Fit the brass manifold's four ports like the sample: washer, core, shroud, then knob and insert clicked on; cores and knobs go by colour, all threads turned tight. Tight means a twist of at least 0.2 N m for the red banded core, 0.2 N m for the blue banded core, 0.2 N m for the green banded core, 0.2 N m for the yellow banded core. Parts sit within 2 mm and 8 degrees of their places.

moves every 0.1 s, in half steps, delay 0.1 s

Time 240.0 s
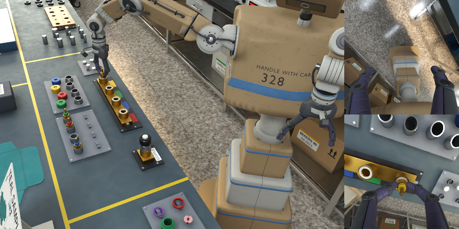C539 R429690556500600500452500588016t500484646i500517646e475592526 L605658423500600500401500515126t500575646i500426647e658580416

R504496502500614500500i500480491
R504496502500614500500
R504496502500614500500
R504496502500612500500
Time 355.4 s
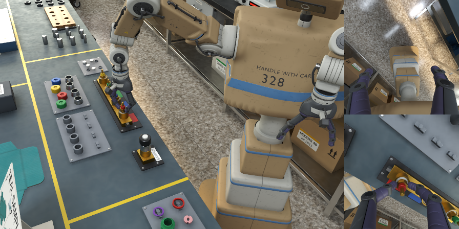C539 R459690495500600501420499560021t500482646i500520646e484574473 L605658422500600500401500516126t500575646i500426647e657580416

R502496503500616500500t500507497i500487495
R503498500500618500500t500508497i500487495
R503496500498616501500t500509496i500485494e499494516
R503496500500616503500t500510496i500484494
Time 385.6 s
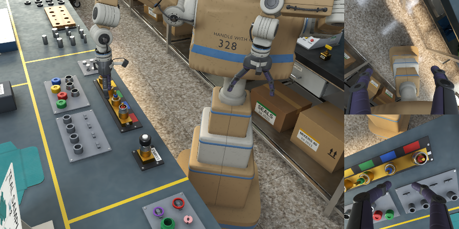C539 R441680508501600499505499400045t500469646i500530647e448577553 L576658484500600500401500515126t500575646i500426647e628580478

R397516576e491514534
R399520575
R397524573
R406526567
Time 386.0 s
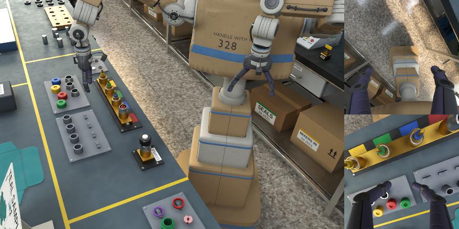C539 R416685526502600500505499400045t500469646i500530647e445581563 L576658484500600500401500515126t500575646i500426647e629580478

R421526558501500504500
R444522542
R464520529
R479516518
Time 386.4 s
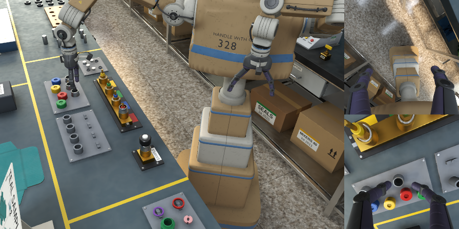C539 R403691536501600500505500400045t500469646i500530647e442587563 L576658484500600500401500515126t500575646i500426647e629580478

R492512509
R500506503
R503500500
hold
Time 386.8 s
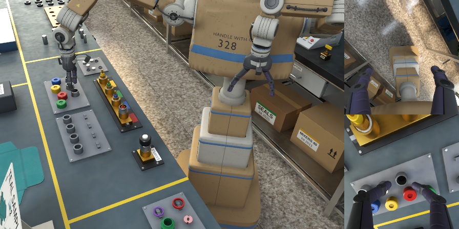C539 R401693537500600500505500400045t500469646i500530647e441589563 L576658484500600500401500515126t500575646i500426647e629580478

hold
hold
R502510503
R504522502
R504526502
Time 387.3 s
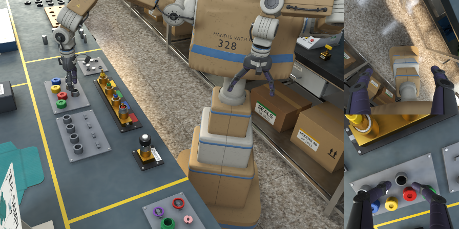C539 R402695537500600500505500400045t500469646i500530647e440590563 L576658484500600500401500515126t500575646i500426647e629580478

R504524502
R502518503
R502510503
hold
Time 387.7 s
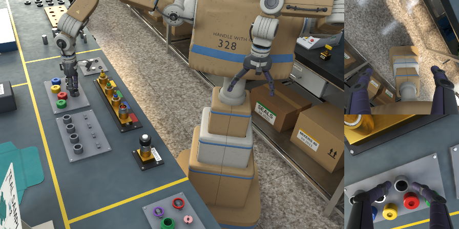C539 R402701537500600500505500400045t500469646i500530647e439594563 L576658484500600500401500515126t500575646i500426647e629580478

hold
R503496500
hold
hold
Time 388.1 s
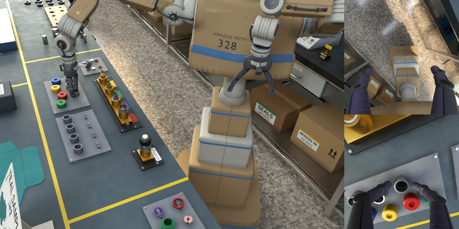C539 R402701536500600500505500400045t500469646i500530647e439595563 L576658484500600500401500515126t500575646i500426647e629580478

Rt500504500i500495500
hold
Ri500495500
Rt500504500i500495500
Rt500504500i500495500
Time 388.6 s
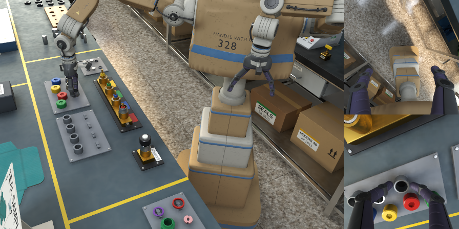C539 R402701537500600500505500400036t500473646i500526647e439595563 L576658484500600500401500515126t500575646i500426647e629580478

Ri500495500
Rt500504500i500495500
Rt500503499i500495498
Rt500507498i500489496
Rt500510497i500483494
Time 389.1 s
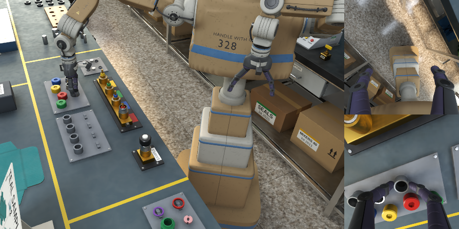C539 R402701536500600500505500400030t500476646i500522647e439595563 L576658484500600500401500515126t500575646i500426647e629580478

Ri500485495
R504494502t500511497i500484495
R504492502
R502484503
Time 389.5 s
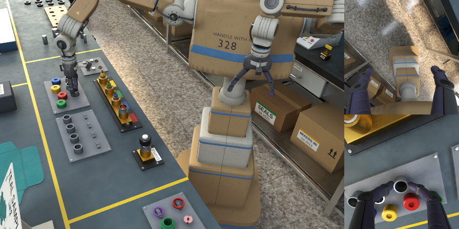C539 R402701536500600500505500400028t500476646i500521646e439595563 L576658484500600500401500515126t500575646i500426647e629580478

R504474502
R519466496
R536460488
R556452481e518456501
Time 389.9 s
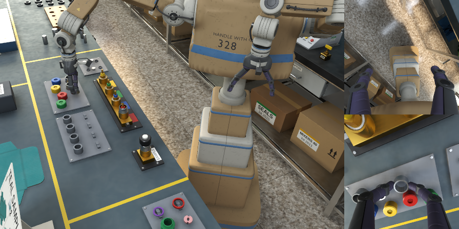C539 R404696535500600500505500400028t500477646i500521646e441589564 L576658484500600500401500515126t500575646i500426647e629580478

R574448473e524450505
R588448465e523456508
R597446460499500498500e524458505
R602448459e523462498
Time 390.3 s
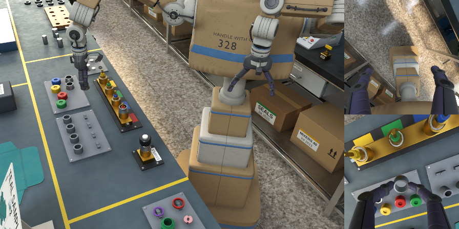C539 R421685528499600500505500400028t500477646i500521646e447578566 L576658484500600500401500515126t500575646i500426647e629580478

R601454462e520470490
R597464463
R588474465
R565494474
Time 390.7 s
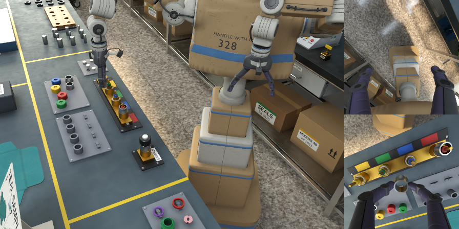C539 R439677520499600500505500400028t500477646i500521646e450572564 L576658484500600500401500515126t500575646i500426647e629580478

R549512482
R526524491
R509526498
R503518500
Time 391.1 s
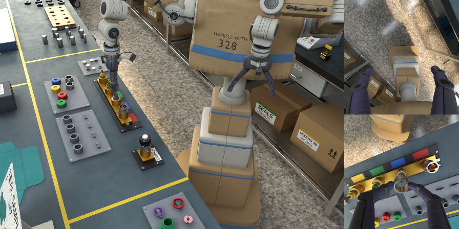C539 R450680516500600500505500400028t500477646i500521646e448575559 L576658484500600500401500515126t500575646i500426647e628580478

R503510500
hold
hold
hold
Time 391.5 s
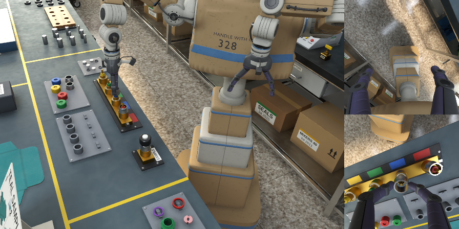C539 R450683515500600500505500400028t500477646i500521646e448576558 L576658484500600500401500515126t500575646i500426647e629580478

R502510503
R501522502
R501524502
R504518502
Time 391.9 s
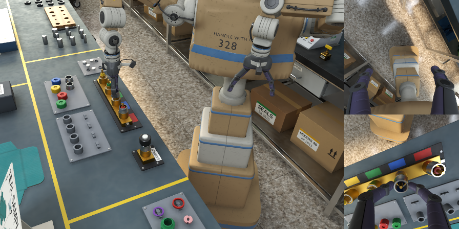C539 R449686515500600500505500400028t500477646i500521646e446578557 L576658484500600500401500515126t500575646i500426647e629580478

R504512502
R502506503
R501502502
hold
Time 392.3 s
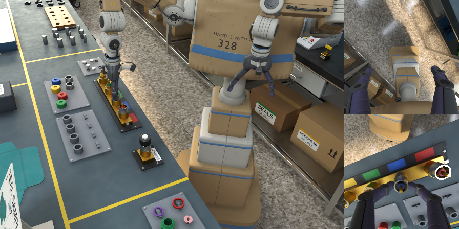C539 R450689515500600499505499400028t500477646i500521646e445581556 L576658484500600500401500515126t500575646i500426647e629580478

hold
Rt500508497i500488496
Rt500503499i500496499
Rt500499500i500501500
Rt500497500i500503500
Rt500495500i500505500
Rt500493500i500508500
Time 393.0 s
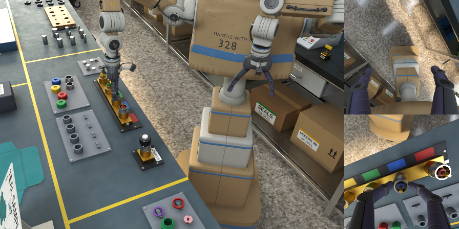C539 R450689515500600499505499400032t500474646i500523646e445581556 L576658484500600500401500515126t500575646i500426647e629580478

Rt500496500
Ri500504500
hold
hold
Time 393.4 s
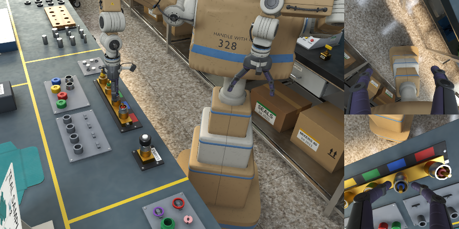C539 R450689515500600499505499400044t500469646i500530647e445581556 L576658484500600500401500515126t500575646i500426647e629580478

R502494503
R502480503
R500468503
R484462512500504500500e516474515
R465462523502506499500
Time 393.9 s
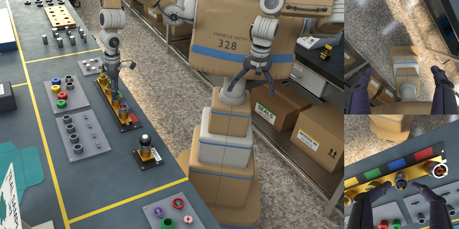C539 R449686516500600499505499400044t500469646i500530647e446578557 L576658484500600500401500515126t500575646i500426647e629580478

R440472540500508500500
R418484551501510502500
R404492559501512502500
R401500561501512502500
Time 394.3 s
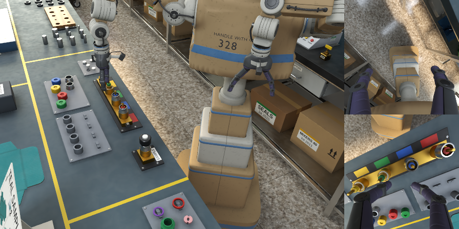C539 R436681523501600500499500400044t500469646i500530647e449575566 L576658484500600500401500515126t500575646i500426647e628580478

R399506562501510502500
R401510561500510503500
R401516561500510503500e482528493
R404522561501512502500
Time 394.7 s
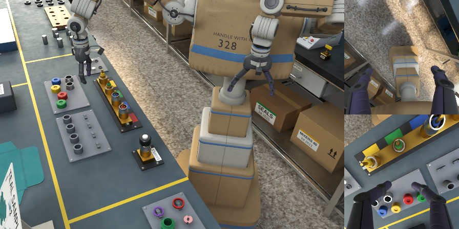C539 R414682537501600500490500400044t500469646i500530647e447578570 L576658484500600500401500515126t500575646i500426647e629580478

R419526552501512502500
R439528538500510503500
R460528527500508503500
R481524514501506502500
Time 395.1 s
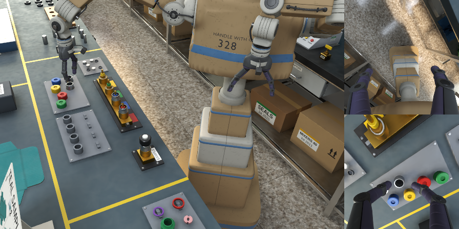C539 R395689549501600499481500402044t500469646i500530647e441589568 L576658484500600500401500515126t500575646i500426647e629580478

R493518508501504502500
R500510503
R503502500
hold
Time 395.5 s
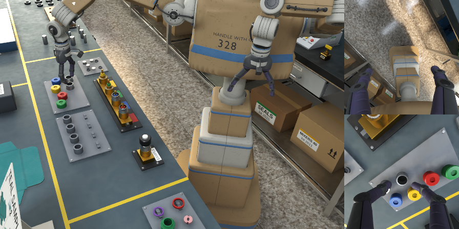C539 R393693550501600500479500402044t500469646i500530647e440592567 L576658484500600500401500515126t500575646i500426647e629580478

hold
hold
R504510502
R503524500
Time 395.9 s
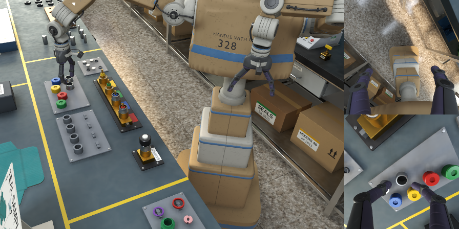C539 R393695550501600500479500402044t500469646i500530647e440593567 L576658484500600500401500515126t500575646i500426647e629580478

R503528500500500503500
R504526502
R504516502
R501508502
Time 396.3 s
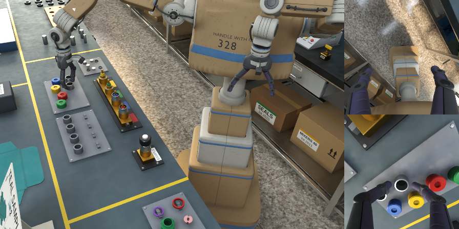C539 R393701549500600500479500402044t500469646i500530647e438597567 L576658484500600500401500515126t500575646i500426647e629580478

R503502500
R504498502
hold
hold
Rt500504500i500495500
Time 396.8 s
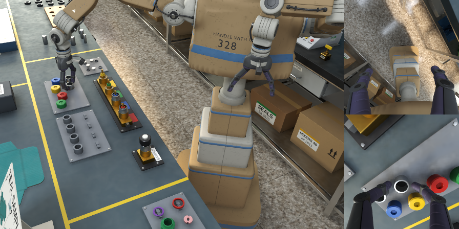C539 R393701549500600500479500402044t500469646i500530647e438597567 L576658484500600500401500515126t500575646i500426647e629580478

hold
Rt500504500i500495500
Rt500504500i500495500
Rt500504500i500495500
Rt500504500i500495500
